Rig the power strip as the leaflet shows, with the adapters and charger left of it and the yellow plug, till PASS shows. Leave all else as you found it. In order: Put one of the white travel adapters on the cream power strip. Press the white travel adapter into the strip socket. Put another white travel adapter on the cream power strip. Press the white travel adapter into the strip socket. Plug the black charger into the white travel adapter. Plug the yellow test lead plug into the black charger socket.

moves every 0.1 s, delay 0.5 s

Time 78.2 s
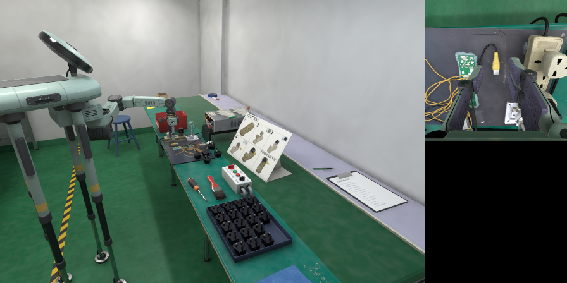C526 R427686661500600500467500594040e336625659

R500519500
R501513500
R500507500
hold
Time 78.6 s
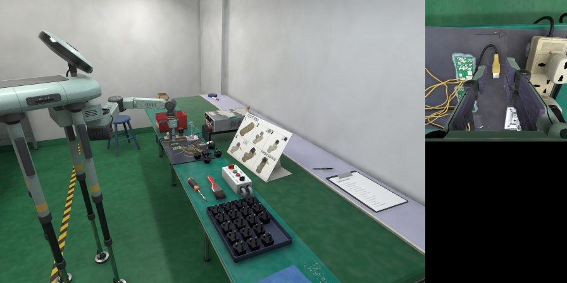C526 R427692661500600500466500594028e336628659

hold
hold
R500500500500500500472
hold
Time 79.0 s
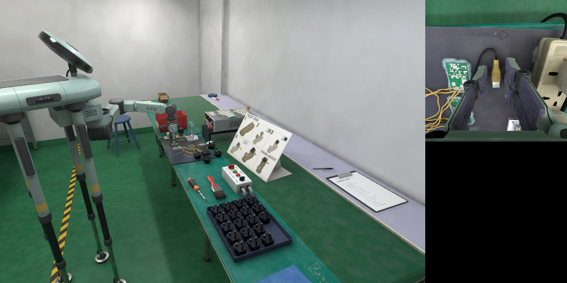C526 R427698661500600500466500594028e337631660

hold
hold
hold
hold
hold
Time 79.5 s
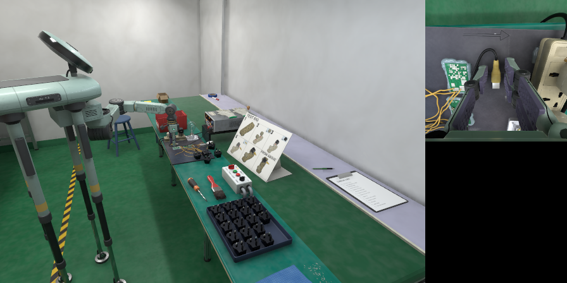C526 R427698662500600500466500594020e337631660

hold
R500495500
R500485500
R500479500
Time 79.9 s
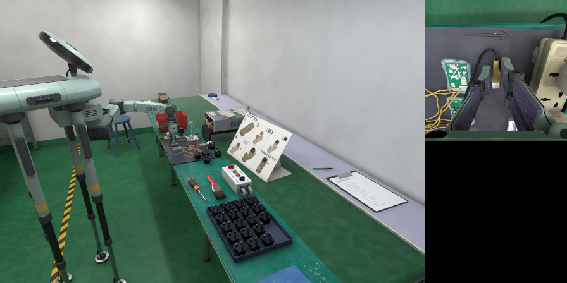C526 R427698662500600500466500594014e337631660

R500480500
R500486500
hold
R500499500
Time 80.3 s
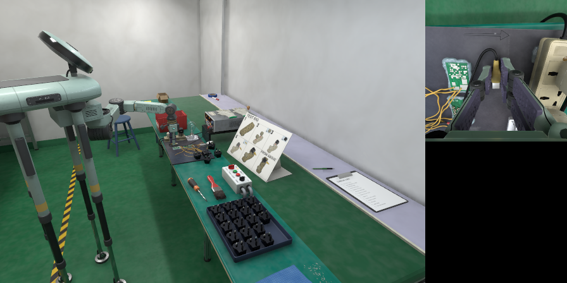C526 R427695662500600500466500594014e337629659

hold
R500500500
hold
hold
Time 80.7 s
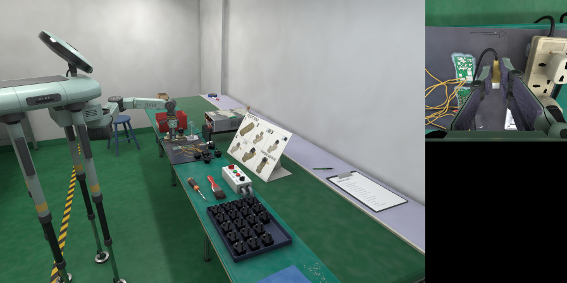C526 R427689661500600500466500594014e336626659

R505498501501492500500
R511495502501482500500
R515493503501472500500
R516492504501465500500
R517492505501460499500
R516493505501458499500
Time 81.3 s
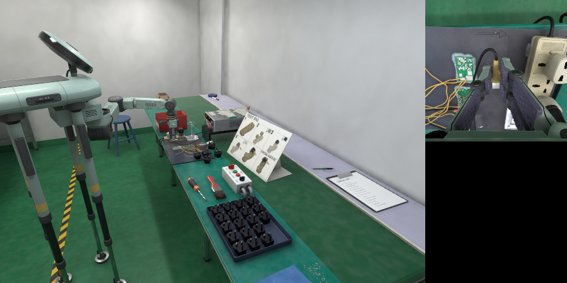C526 R428689662500600500462500592014e337626659

R516493505501458499500
R516492505501458499500
R515492506501459499500
R514493507501462499500
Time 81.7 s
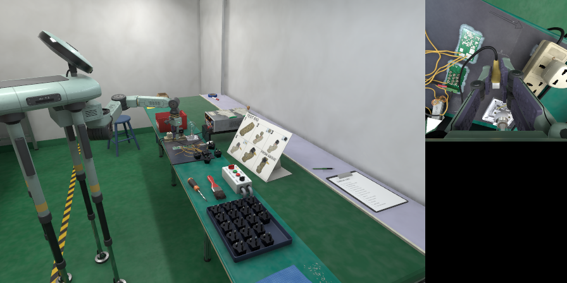C526 R434686663500600502423499564014e344623659

R509495510501468499500
R503497512501475499500
R499499514501485499500
R497499515501493499500
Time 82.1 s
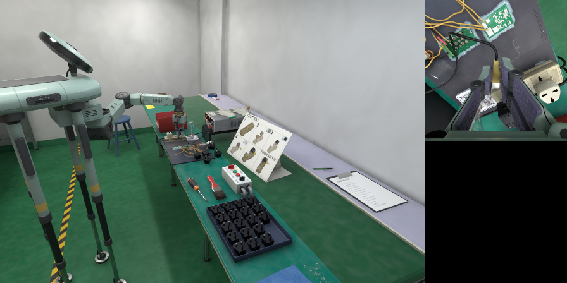C526 R441683666499600502400499508014e351620658

R497500509
R498500503500500500500
R500500500
hold
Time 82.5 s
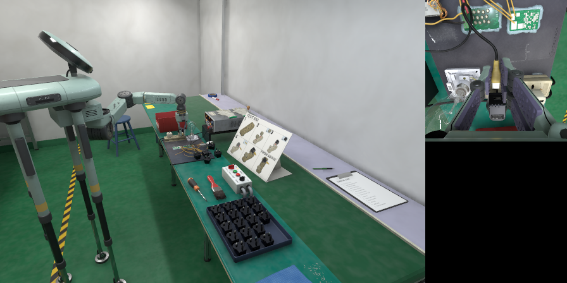C526 R443681671499600503404500470014e354618657

hold
hold
hold
hold
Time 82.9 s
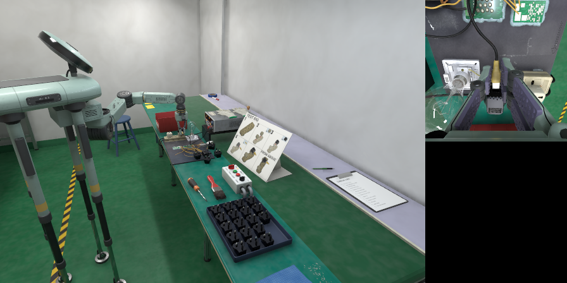C526 R442681673500600504405501469014e353618657

hold
R499500503499498500500
R498500506
R498500508
R498500507500499500500
R499500505
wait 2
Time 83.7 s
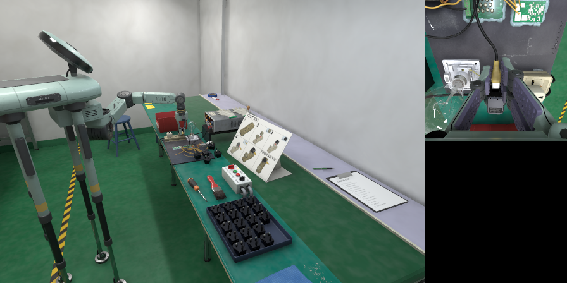C526 R442681674500600503405501467014e353618657

R498500505500500500500
R497500508499500500500
R496500510
R496500511500499500500
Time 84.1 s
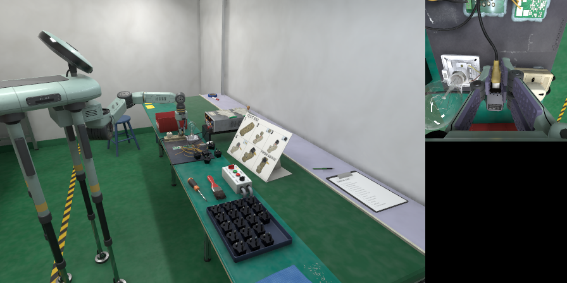C526 R442681675500600502406500467014e353619657

R497501510500499500500
hold
hold
R498502505
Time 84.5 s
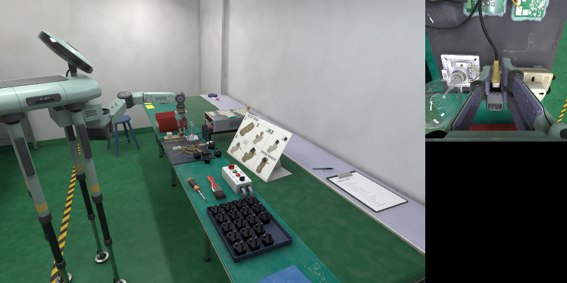C526 R441681676500600500406500467014e353619658

R498502504
R500503500504500501500
R501503496506500501500
R501503495
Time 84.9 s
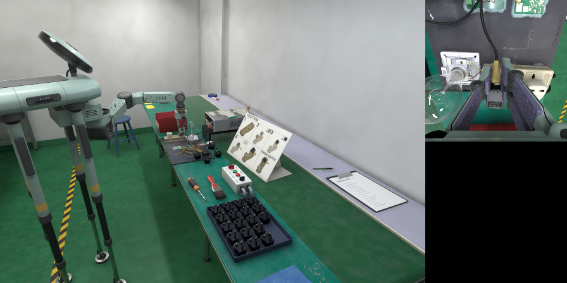C526 R441681678500600499406500467014e353620658

hold
hold
hold
R500500499500499501516
hold
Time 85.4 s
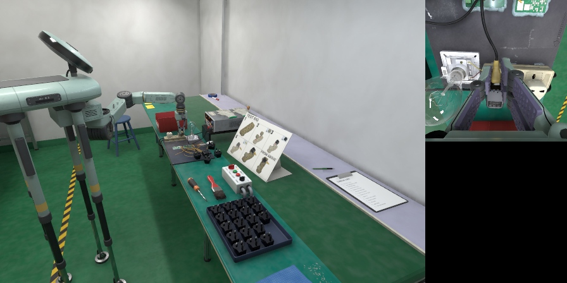C526 R441681677499600505406501467014e353618658

R500500500500500500500
hold
hold
hold
hold
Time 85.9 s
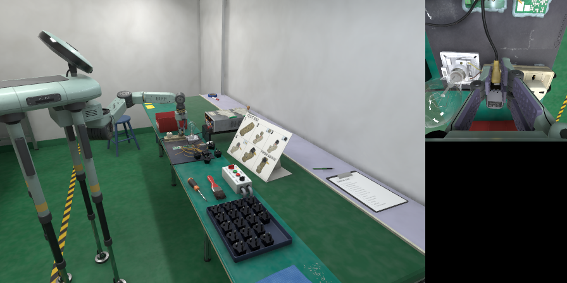C526 R441681676498600505406500466017e353618657

hold
R500487500501502500500
R500475499502505500500
R497470495506513499500
R492474491510523498540
R488475487514530499500e473482496
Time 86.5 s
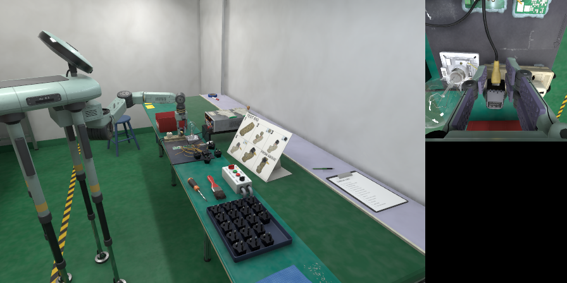C526 R441681676499600505406500466030e353618657

R486475484517533501500e472485496
R487479485515528502500e477497499
R489484487510520502500e483502500
R494492493505510502500e492501500
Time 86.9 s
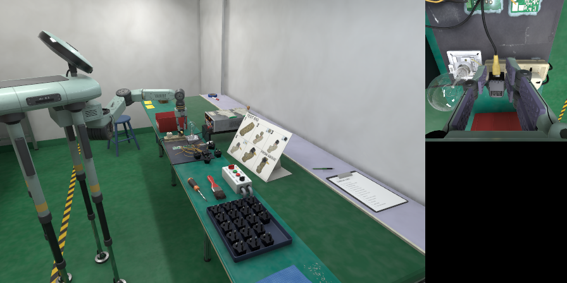C526 R440672675501599511402503480030e349611656

hold
hold
hold
R500500500
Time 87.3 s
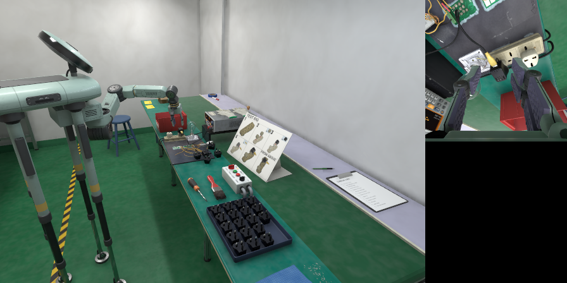C526 R435662669509595531403502524057e338609655

hold
hold
hold
hold
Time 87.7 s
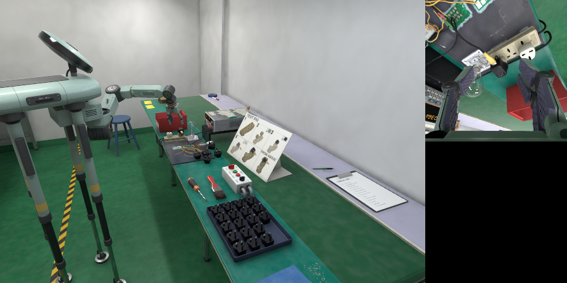C526 R434661667510594533404500529070e338608655

hold
hold
hold
hold
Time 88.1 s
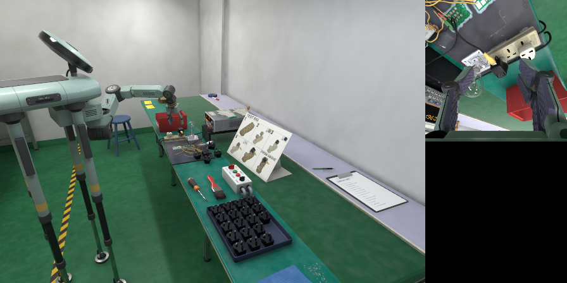C526 R434661667510594533404500529070e338608655

hold
hold
hold
hold
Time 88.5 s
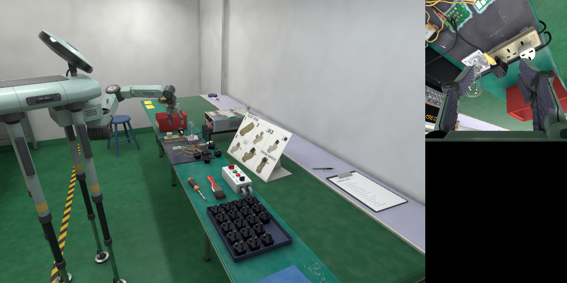C526 R434661667510594533404500529070e338608655

done
